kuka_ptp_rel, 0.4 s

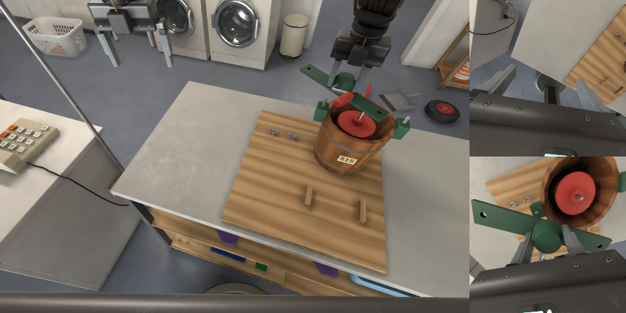R joints 119 20 -131 74 -68 33 -17, 626 -274 313, 0 0 -100, -38 -93 0, 51. L joints 128 15 -128 79 -71 40 149, 595 211 395, 0 0 -100, 0 -100 0, 110. Torso joints 782. Camera 124 0 688, 58 1 -81, 1 -100 0

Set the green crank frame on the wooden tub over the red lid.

R: PTP_REL {A1 0.76, A2 6.47, A3 -2.90, A4 -1.38, A5 -1.10, A6 -0.36, A7 -35.87}
R: GRIP(41.0)
L: PTP_REL {A1 -0.07, A2 0.11, A3 -0.01, A4 0.06, A5 0.06, A6 -0.09, A7 -0.01}
